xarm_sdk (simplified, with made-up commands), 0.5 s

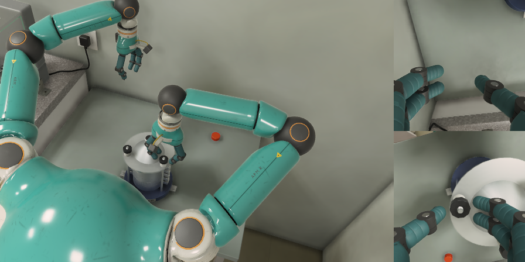R 320 -59 212, 1 4 -100, 10 99 4, 33, tips 0 -25 145, 12 24 146, -12 25 147. L 561 186 264, 0 0 -100, -100 9 0, 37, tips 0 28 146, 12 -27 146, -12 -26 146. Base. Camera -238 -270 999, 65 15 -74, 35 -93 12
right.set_servo_cartesian([320.4, -58.6, 212.2, 177.6, 0.5, 174.5])
right.set_gripper_position(220)
right.move_thumb(0.0, -25.2, 145.3)
right.move_index(11.5, 24.3, 146.4)
right.move_middle(-11.5, 24.7, 146.7)
left.set_servo_cartesian([560.5, 186.4, 263.9, 179.9, 0.2, -95.0])
left.set_gripper_position(250)
left.move_thumb(0.0, 27.6, 145.5)
left.move_index(11.5, -26.9, 146.4)
left.move_middle(-11.5, -26.3, 146.3)
base.move(0.0, 0.0, 0.0)

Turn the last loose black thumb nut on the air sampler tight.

right.set_servo_cartesian([321.5, -59.3, 201.5, 178.3, 1.5, 200.1])
right.set_gripper_position(223)
right.move_index(11.5, 24.4, 146.3)
right.move_middle(-11.5, 25.3, 146.5)
left.set_servo_cartesian([560.4, 186.1, 264.1, 179.9, 0.2, -95.1])
left.set_gripper_position(251)
left.move_thumb(0.0, 27.1, 145.6)
left.move_index(11.5, -26.9, 146.1)
left.move_middle(-11.5, -26.7, 146.2)
base.move(0.1, 0.0, 0.0)
